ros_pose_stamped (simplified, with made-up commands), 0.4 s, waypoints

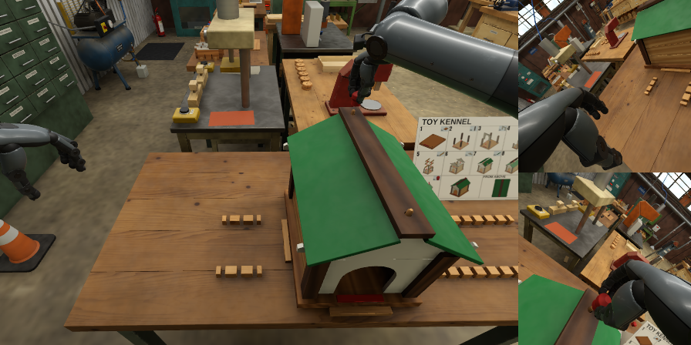R 740 -254 416, 0 0 -100, 100 1 0, 20, tips 16 31 123, 25 67 124, 6 67 125, -14 61 121. L 472 384 381, 0 0 -100, -91 41 0, 68, tips 16 -5 124, 27 -88 125, 6 -89 125, -16 -89 121. Base. Head 0 43. Camera 134 0 708, 73 0 -68, 0 -100 0
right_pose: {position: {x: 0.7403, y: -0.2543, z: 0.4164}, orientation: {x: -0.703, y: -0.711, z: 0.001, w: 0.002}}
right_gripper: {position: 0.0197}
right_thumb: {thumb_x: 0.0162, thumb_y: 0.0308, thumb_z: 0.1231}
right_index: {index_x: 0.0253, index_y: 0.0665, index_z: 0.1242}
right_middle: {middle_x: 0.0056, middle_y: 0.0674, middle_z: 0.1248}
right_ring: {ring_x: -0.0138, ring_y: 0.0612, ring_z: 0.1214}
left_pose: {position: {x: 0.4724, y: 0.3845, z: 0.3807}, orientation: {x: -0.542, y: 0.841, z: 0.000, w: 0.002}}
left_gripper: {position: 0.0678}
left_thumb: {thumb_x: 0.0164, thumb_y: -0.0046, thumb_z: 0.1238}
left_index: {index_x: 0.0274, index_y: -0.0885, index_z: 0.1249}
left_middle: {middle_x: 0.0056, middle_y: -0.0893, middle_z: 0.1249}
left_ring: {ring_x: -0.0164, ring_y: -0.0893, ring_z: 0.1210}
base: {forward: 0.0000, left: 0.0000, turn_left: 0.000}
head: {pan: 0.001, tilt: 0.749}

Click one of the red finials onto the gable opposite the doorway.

right_pose: {position: {x: 0.7401, y: -0.2538, z: 0.4121}, orientation: {x: -0.704, y: -0.710, z: 0.000, w: 0.000}}
right_gripper: {position: 0.0049}
right_thumb: {thumb_x: 0.0232, thumb_y: 0.0703, thumb_z: 0.1032}
right_index: {index_x: 0.0233, index_y: 0.0435, index_z: 0.1152}
right_middle: {middle_x: 0.0056, middle_y: 0.0495, middle_z: 0.1169}
right_ring: {ring_x: -0.0139, ring_y: 0.0613, ring_z: 0.1214}
left_pose: {position: {x: 0.4716, y: 0.3848, z: 0.3809}, orientation: {x: -0.542, y: 0.841, z: 0.000, w: 0.002}}
left_gripper: {position: 0.0680}
left_thumb: {thumb_x: 0.0163, thumb_y: -0.0049, thumb_z: 0.1238}
left_index: {index_x: 0.0277, index_y: -0.0878, index_z: 0.1249}
left_middle: {middle_x: 0.0056, middle_y: -0.0894, middle_z: 0.1249}
left_ring: {ring_x: -0.0167, ring_y: -0.0895, ring_z: 0.1210}
